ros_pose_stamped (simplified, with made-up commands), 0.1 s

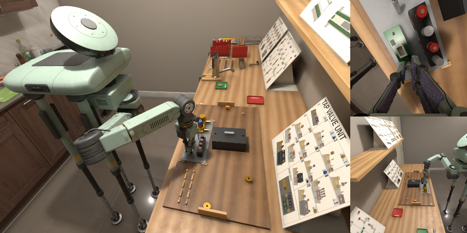R 536 -85 56, 0 0 -100, 90 -44 0, 10. Base. Camera 723 -694 727, -28 75 -60, 96 26 -12
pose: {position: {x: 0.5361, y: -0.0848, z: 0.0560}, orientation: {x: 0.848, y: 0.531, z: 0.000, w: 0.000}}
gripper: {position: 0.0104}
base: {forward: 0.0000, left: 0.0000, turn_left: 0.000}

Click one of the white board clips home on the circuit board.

pose: {position: {x: 0.5361, y: -0.0848, z: 0.0480}, orientation: {x: 0.847, y: 0.531, z: -0.001, w: -0.001}}
gripper: {position: 0.0074}
base: {forward: 0.0000, left: -0.0001, turn_left: 0.000}
